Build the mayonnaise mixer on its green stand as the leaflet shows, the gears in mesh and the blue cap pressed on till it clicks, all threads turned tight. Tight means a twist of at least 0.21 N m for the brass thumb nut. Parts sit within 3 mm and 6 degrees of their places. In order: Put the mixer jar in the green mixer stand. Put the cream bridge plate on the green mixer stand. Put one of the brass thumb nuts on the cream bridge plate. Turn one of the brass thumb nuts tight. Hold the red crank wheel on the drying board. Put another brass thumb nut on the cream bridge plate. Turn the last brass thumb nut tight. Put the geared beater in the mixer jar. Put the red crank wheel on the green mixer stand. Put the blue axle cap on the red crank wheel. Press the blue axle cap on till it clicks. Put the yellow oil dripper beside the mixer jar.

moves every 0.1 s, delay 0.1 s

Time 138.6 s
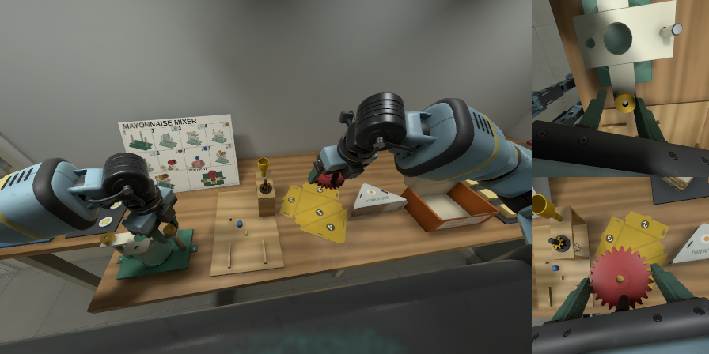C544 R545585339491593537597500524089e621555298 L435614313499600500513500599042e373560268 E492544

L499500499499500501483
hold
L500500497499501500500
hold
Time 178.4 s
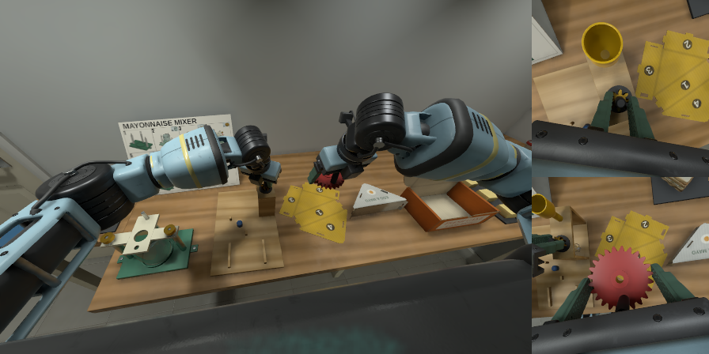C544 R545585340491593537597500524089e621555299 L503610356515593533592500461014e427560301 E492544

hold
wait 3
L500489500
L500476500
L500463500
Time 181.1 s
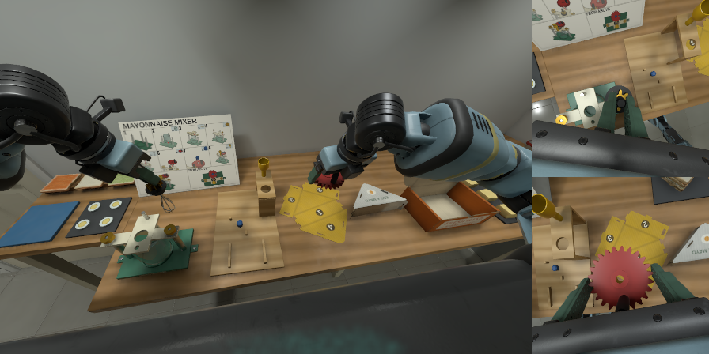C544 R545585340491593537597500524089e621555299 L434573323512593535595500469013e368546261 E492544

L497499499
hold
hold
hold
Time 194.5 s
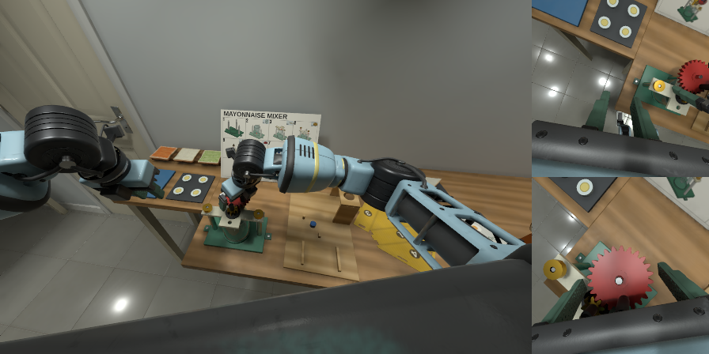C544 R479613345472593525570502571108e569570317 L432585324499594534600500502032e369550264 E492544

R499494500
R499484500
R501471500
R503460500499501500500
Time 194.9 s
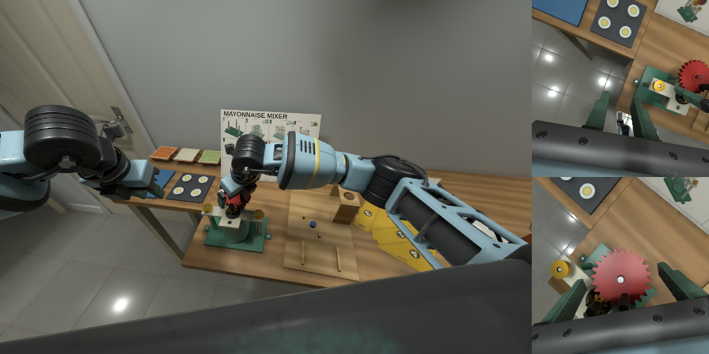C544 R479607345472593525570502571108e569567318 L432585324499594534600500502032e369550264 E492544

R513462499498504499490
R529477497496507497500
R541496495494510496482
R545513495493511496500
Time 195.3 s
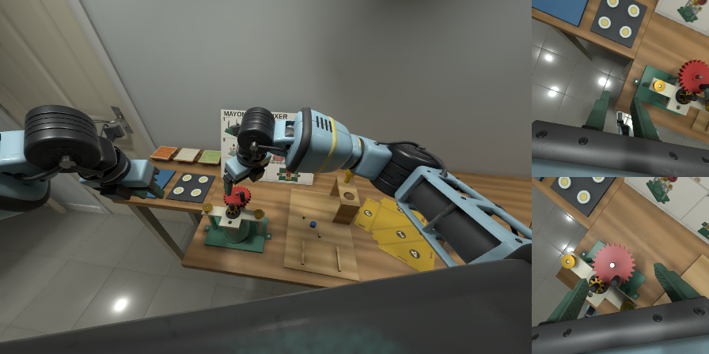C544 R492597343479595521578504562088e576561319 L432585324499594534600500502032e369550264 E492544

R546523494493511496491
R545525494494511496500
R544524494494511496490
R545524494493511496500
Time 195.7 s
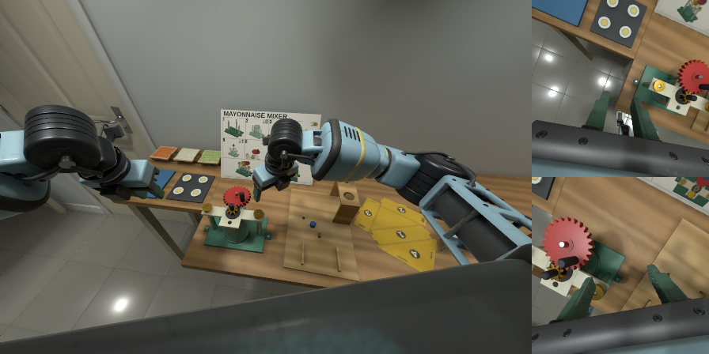C544 R510606341486598516587504550069e591566314 L432585324499594534600500502032e369550264 E492544

R545525494493511496491
R545525494493511495500
R544524494493511495490
R544524494494511496500
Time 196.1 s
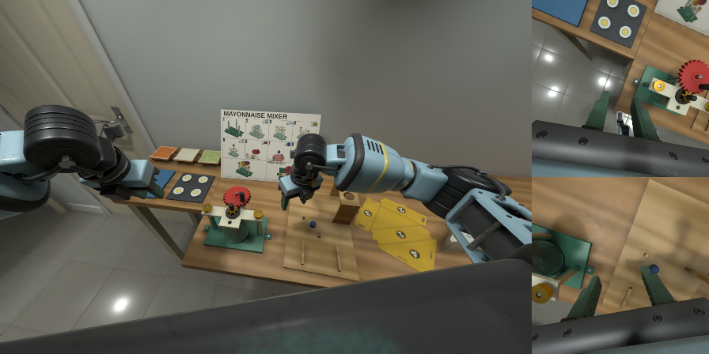C544 R529617338495600507594503534050e604570307 L432585324499594534600500502032e369550264 E492544

R540527494494510496494
R532530495495508497500e518505486
R521530496497505498500e511505490
R509525498499502499500
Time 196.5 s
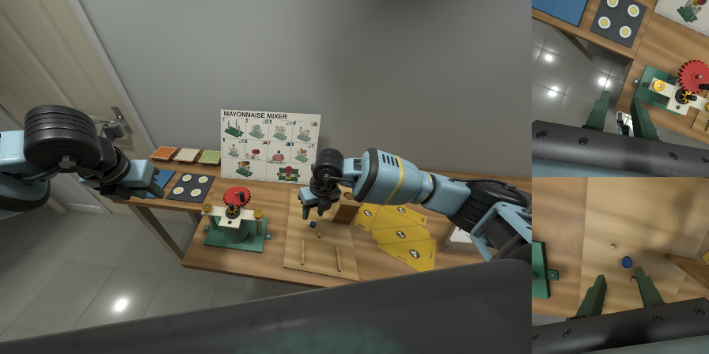C544 R544631336499600500598501522044e612572301 L432585324499594534600500502032e369550264 E492544

R502516500
R500507501
hold
hold
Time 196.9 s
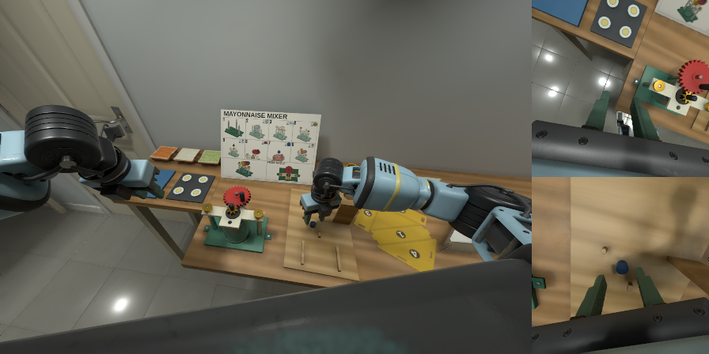C544 R544634336499600500598501522044e612574300 L432585324499594534600500502032e369550264 E492544

R501509500
R502518501
R501520501
R501517501500501501500
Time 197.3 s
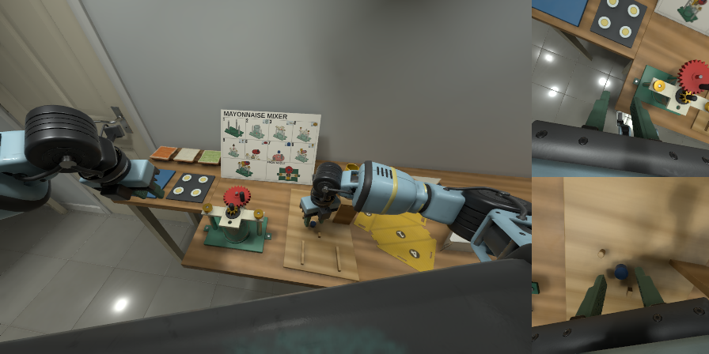C544 R545640336500600500598500522044e612576300 L432585324499594534600500502032e369550264 E492544

R500509501
R501503500500500500500
hold
R500500500500500500466
hold
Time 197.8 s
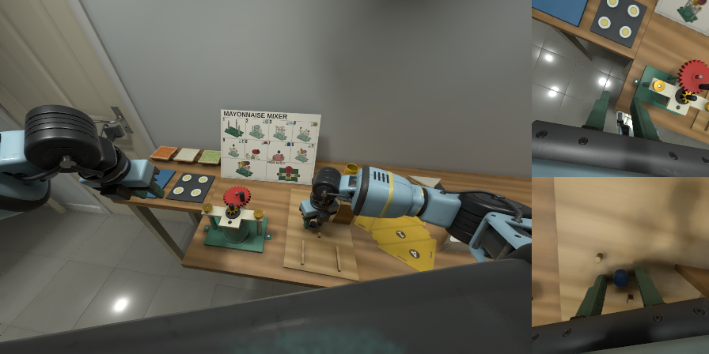C544 R545643337499600500598501522044e612577299 L432585324499594534600500502032e369550264 E492544

hold
hold
hold
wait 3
R500488500
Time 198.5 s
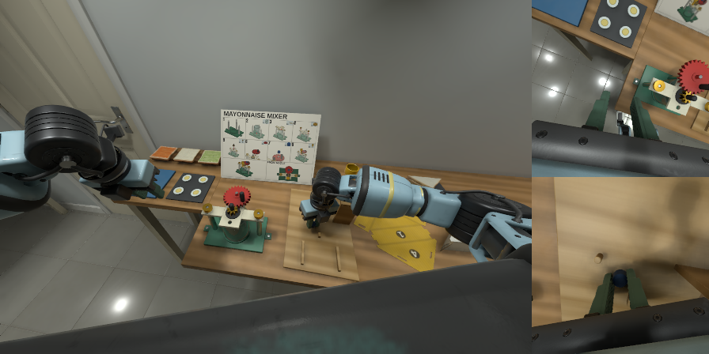C544 R545643337499600500598501521020e612577299 L432585324499594534600500502032e369550264 E492544

R498475500
R489465502500498500500
R477461503500495500500
R465464504500493499500
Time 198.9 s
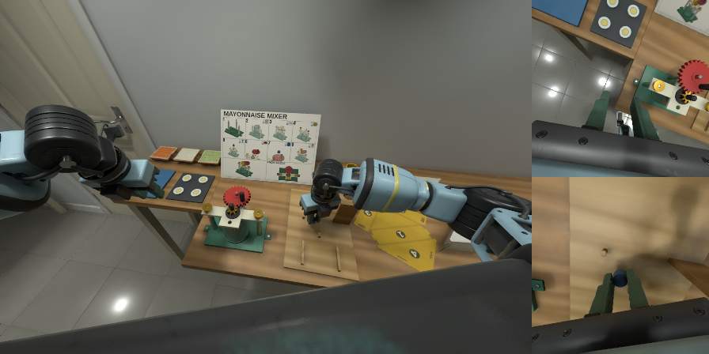C544 R541631337498600500597501524020e609573303 L432585324499594534600500502032e369550264 E492544

R457470505500492499500
R455472506500491500500
R455472506500491500500
R455472505500491500500
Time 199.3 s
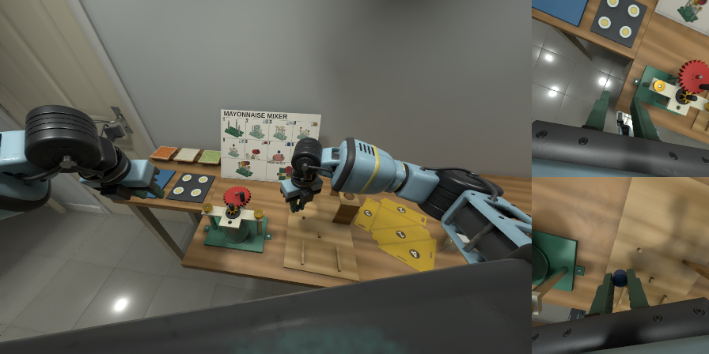C544 R523617339499600500593501536020e593569313 L432586324499594534600500502032e369550264 E492544

R455473505500491500500
R455472506500491500500
R455472506500491500500
R455472506500491501500
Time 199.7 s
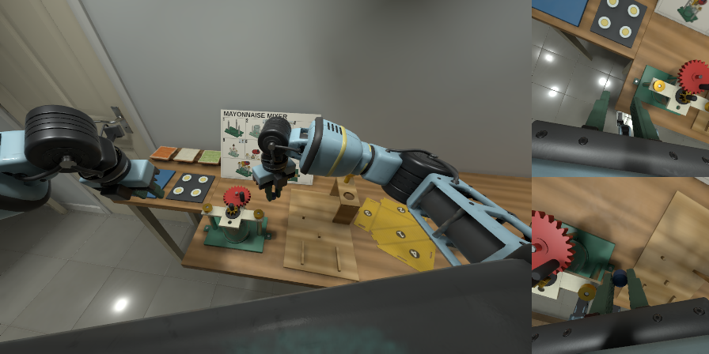C544 R504605342499600499588501548020e573562319 L432585324499594534600500502032e369550264 E492544

R455473506500491501500e456472506
R456477505501491500500e457469503
R460484505501492500500e459478498
R474500503500495500500e473494497
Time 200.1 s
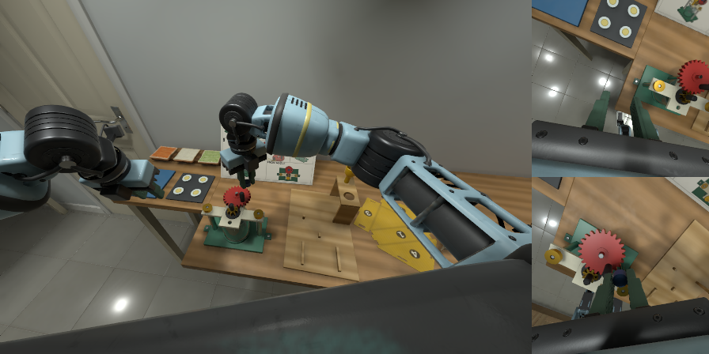C544 R484594344499600499580501560020e554551320 L432585324499594534600500502032e369550264 E492544

R489513501
R499513501
hold
R500500500
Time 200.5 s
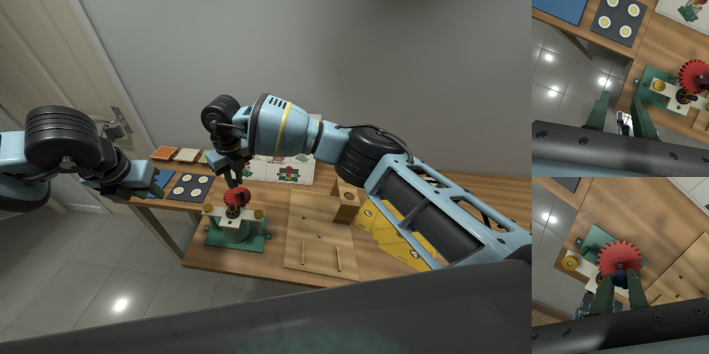C544 R479597344499600499578501562020e551552319 L432585324499594534600500502032e369550263 E492544

hold
hold
hold
R500508499500499501500
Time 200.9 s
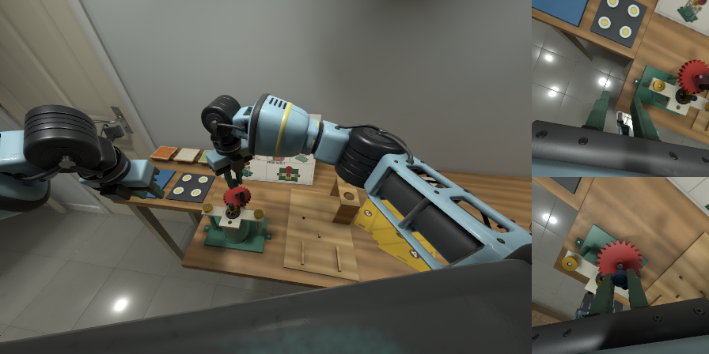C544 R479597344499600499578501562020e551553319 L432585324499594534600500502032e369550264 E492544

R500516499
R500519499
R500515500499500500500
R500509500
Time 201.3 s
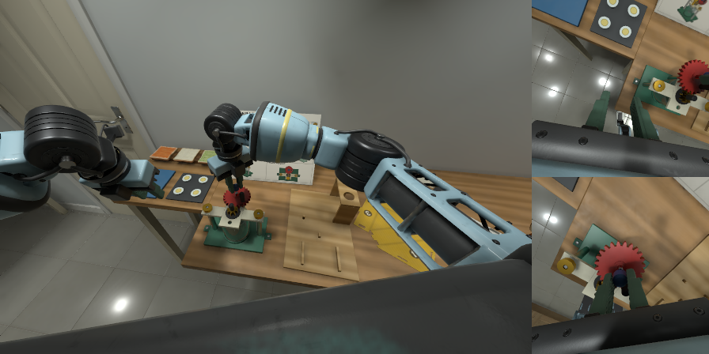C544 R479604344498600499578502563020e552556319 L432585324499594534600500502032e369550264 E492544

hold
hold
hold
R500502499
R500504499501501500500
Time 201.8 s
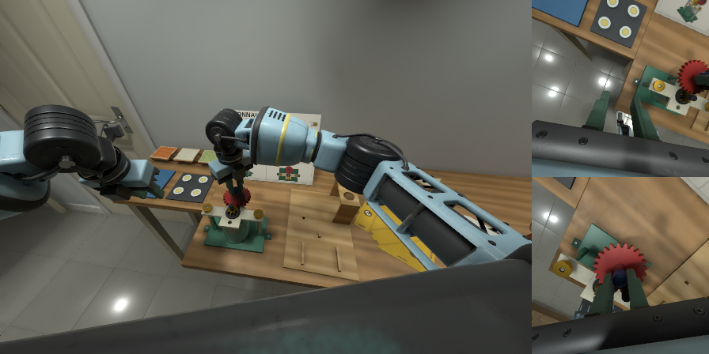C544 R479605344498600498578502563020e552557319 L432585324499594534600500502032e369550264 E492544

R500505500
R500505500500500500500
R500506500
R500508500
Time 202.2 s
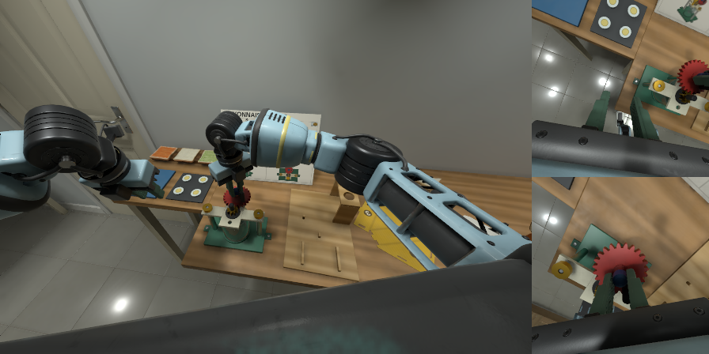C544 R479606344498600499578502562020e552557319 L432585324499594534600500502032e369550264 E492544

R500510500
R500512500
R500512500
R499510500
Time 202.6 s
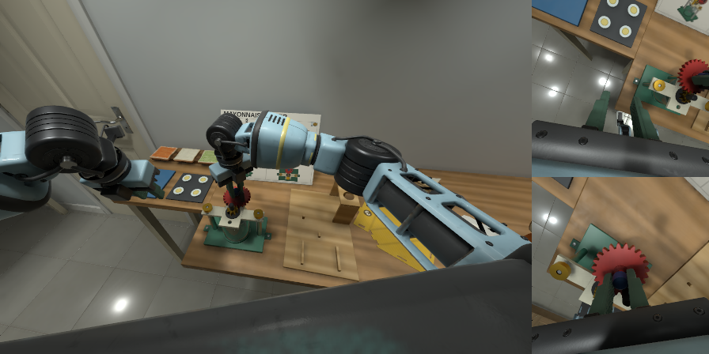C544 R479608344498600499578502562020e552558319 L432586324499594533600500502032e369550264 E492544

R500500501500500500500 L500500501
R499500500 L499501501
hold
hold
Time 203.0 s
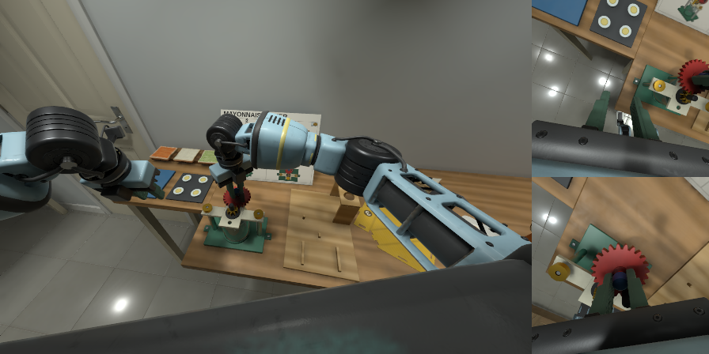C544 R479608344499600499578502562020e552558318 L432586323499594533600500502032e369550263 E492544

hold
hold
R500500500500500500514
hold
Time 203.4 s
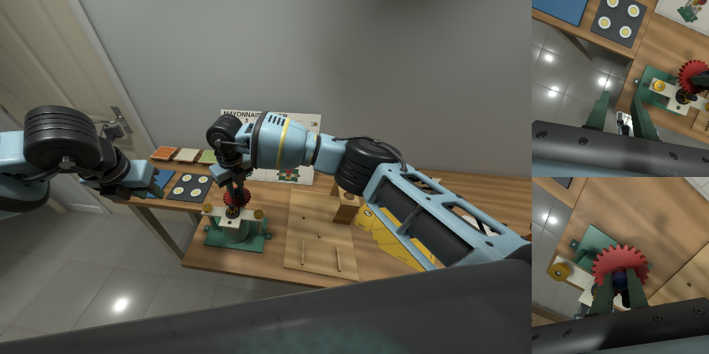C544 R479608344499600499578502562020e552558319 L432585324499594534600500502032e369550263 E492544

hold
R500500500
R500500500499500500500
R500497500
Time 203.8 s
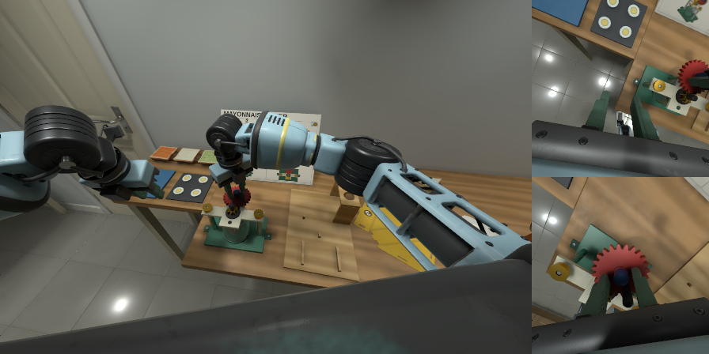C544 R479608344498600499578502562034e552558319 L432586324499594534600500502032e369550263 E492544

R500491500
R500488500
R500488500
R500493501
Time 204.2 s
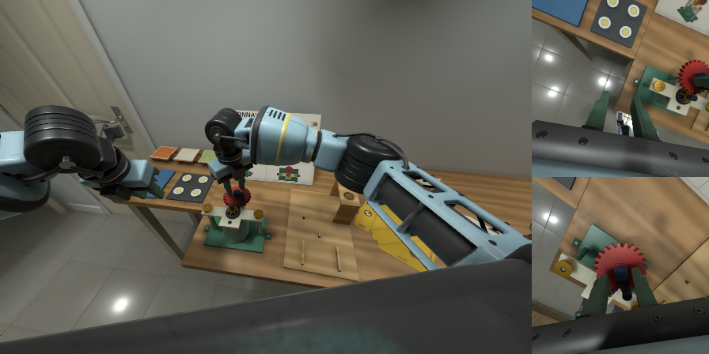C544 R479603344498600499578502562034e552556319 L432586324499594534600500502032e369550264 E492544

R500497501
hold
R500500500500500500466
hold
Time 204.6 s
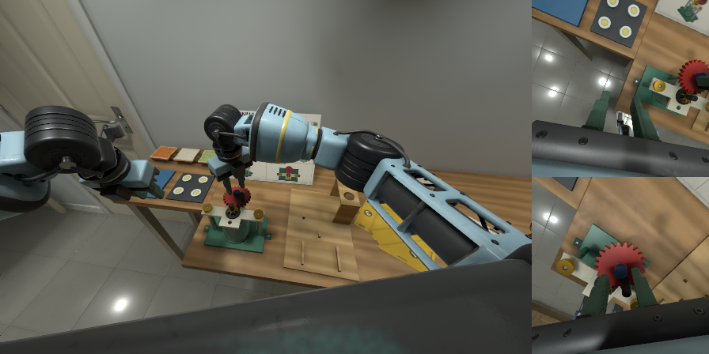C544 R479602344498600499578502562027e552555319 L432586324499594534600500502032e369550263 E492544

hold
hold
hold
hold
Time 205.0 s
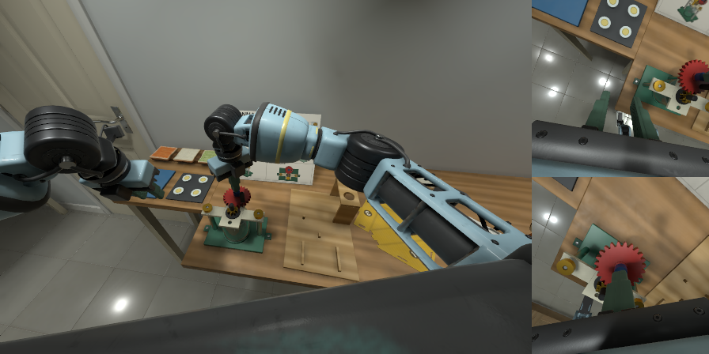C544 R479603344498600499578502562000e552555319 L432586324499594534600500502032e369550263 E492544

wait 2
R500501500
R500503500
R500505500
R500506500
R500506500
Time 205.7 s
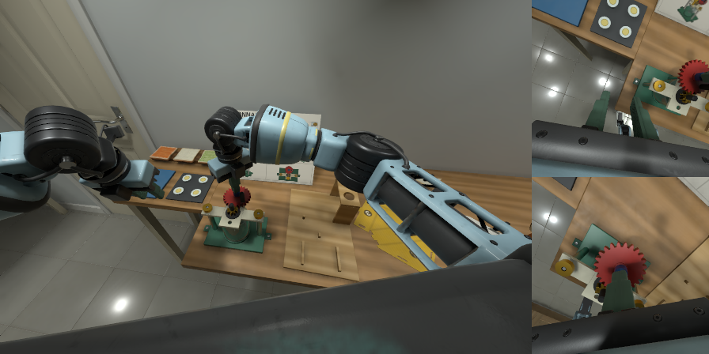C544 R479604344498600499578502562000e552556319 L432586324499594534600500502032e369550263 E492544

R500505500
R500508500
R500510499
R500512499
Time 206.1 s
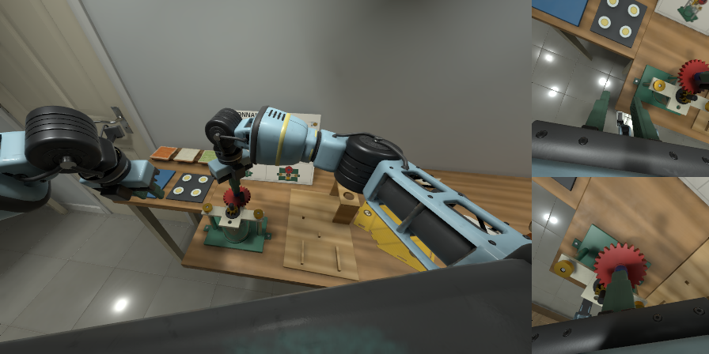C544 R479605345498600499578502562000e552557319 L432586324499594534600500502032e369551264 E492544

R500514499 L500500501
R500517499
R500519499
R500521499
R499501501500500500500 L499501502
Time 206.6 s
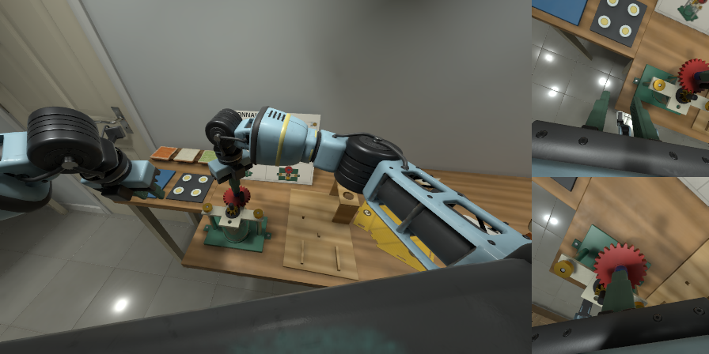C544 R479605345498600500578502562000e551557320 L432586324499594534600500502032e369551264 E492544

R500501501
R500501501500500500500
R500501500500500500500
hold
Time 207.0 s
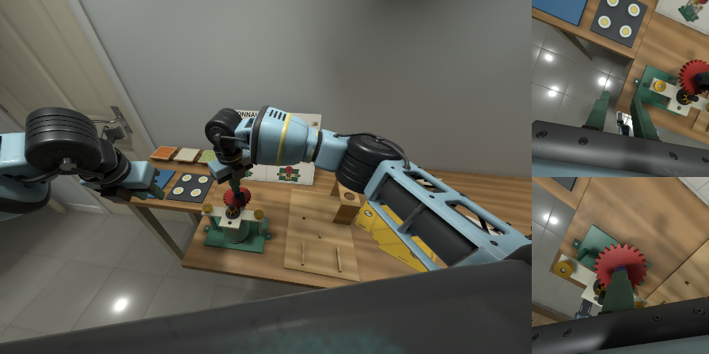C544 R479604344498600499578502562000e552556319 L432586323499594534600500502032e369551263 E492544

hold
R500501500500500500534
R500501499
hold
hold
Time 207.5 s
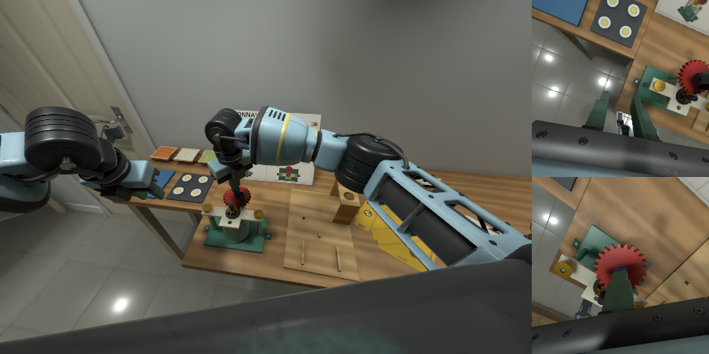C544 R479605344498600500578502562000e552556319 L432586323499594534600500502032e369551263 E492544

hold
hold
hold
hold
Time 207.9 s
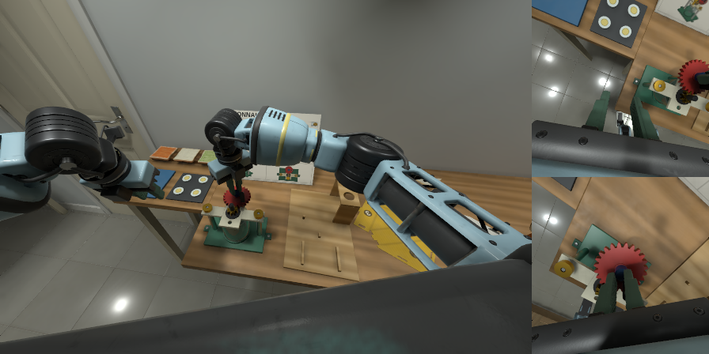C544 R479605344498600499578502562027e552556319 L432586324499594534600500502032e369551264 E492544

hold
hold
R501501500
R501504500
R501507500
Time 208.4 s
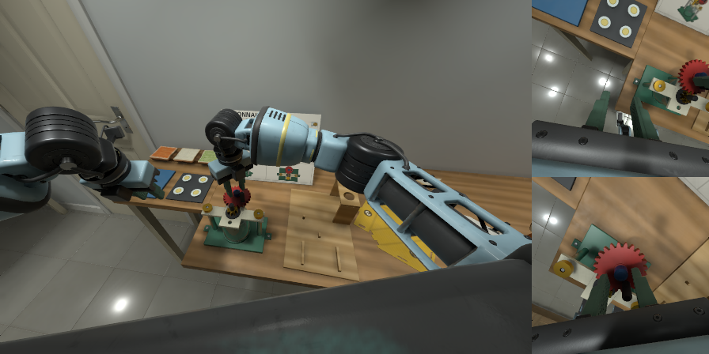C544 R479605344498600500578502562034e552557319 L432586324499594534600500502032e369551263 E492544

R500509500
R500508499
hold
hold
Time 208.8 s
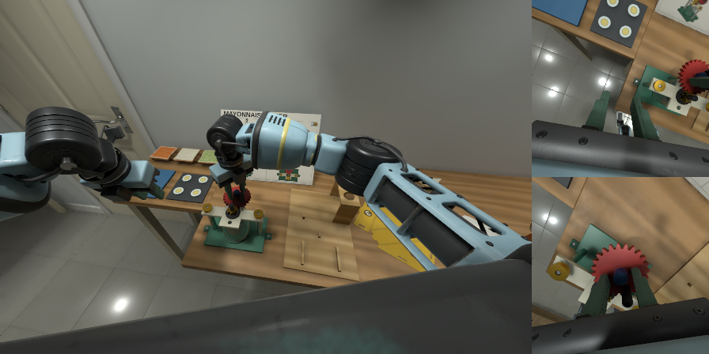C544 R479608344498600499578502562034e552558319 L432586324499594534600500502032e369551263 E492544

R500500501499500499476
hold
R500501500500500500500
hold
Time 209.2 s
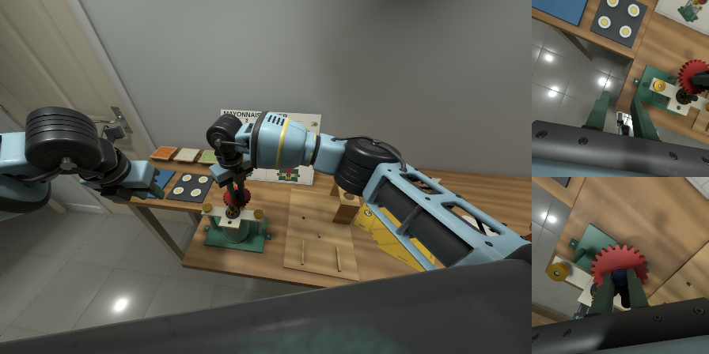C544 R479608344499600499578502562020e552558319 L432586324499594534600500502032e369551263 E492544

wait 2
R499500499
R499499499
R499498499
R499496499
R499495499
R500500499
hold
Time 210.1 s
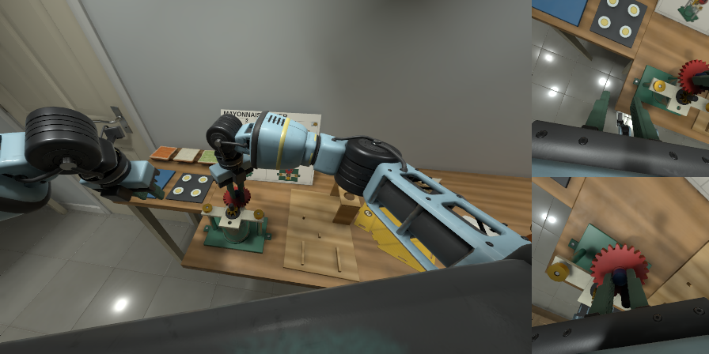C544 R479608344499600499578501562020e552558318 L432586323499594534600500502032e369551263 E492544

hold
hold
hold
hold
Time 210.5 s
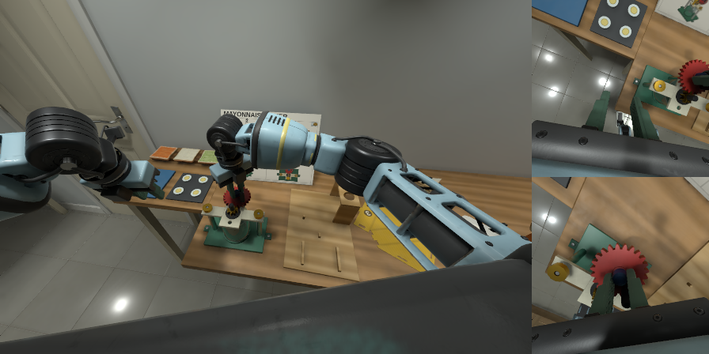C544 R479608344499600499578501562020e552558319 L432586324499594534600500502032e369551263 E492544

R499500499500500500519
hold
hold
hold
R501493501
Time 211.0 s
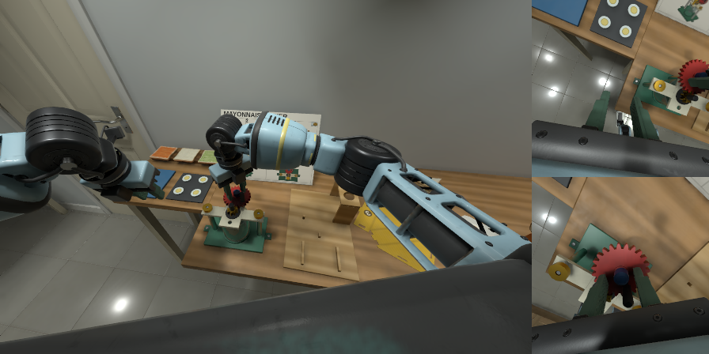C544 R479608344499600499578501562039e552558319 L432586324499594534600500502032e369551264 E492544

R501481501
R506471502500501500500
R516465503501504501500
R530470507503507501504
